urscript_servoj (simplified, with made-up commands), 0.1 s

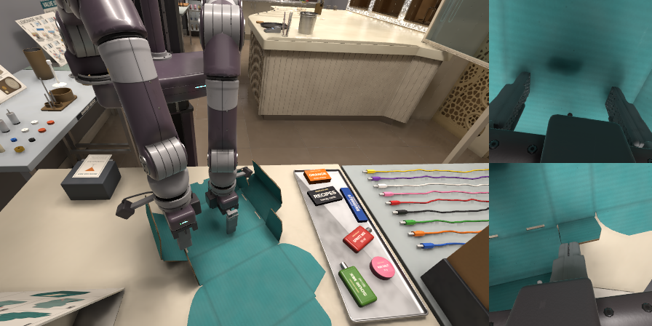R joints -8 49 27 77 -3 19 -81, 524 -130 110, 14 0 -99, 99 2 14, 0. L joints -26 68 15 81 0 16 -64, 437 8 15, 0 0 -100, -100 -1 0, 94. Torso joints 823. Base. Camera 819 -175 581, -65 42 -64, 50 86 6
right: servoj([-0.1350, 0.8486, 0.4718, 1.3463, -0.0538, 0.3398, -1.4055])
right: rq_move(255)
left: servoj([-0.4484, 1.1862, 0.2686, 1.4088, -0.0003, 0.2751, -1.1096])
left: rq_move(1)
set_torso([0.823])
set_base([0.000, 0.000, 0.0000])

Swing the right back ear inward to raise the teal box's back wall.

right: servoj([-0.1186, 1.0001, 0.3925, 1.1636, -0.0516, 0.3947, -1.4255])
right: rq_move(241)
left: servoj([-0.4493, 1.2067, 0.2720, 1.3972, -0.0029, 0.2663, -1.1070])
left: rq_move(0)
set_base([0.000, 0.000, -0.0004])
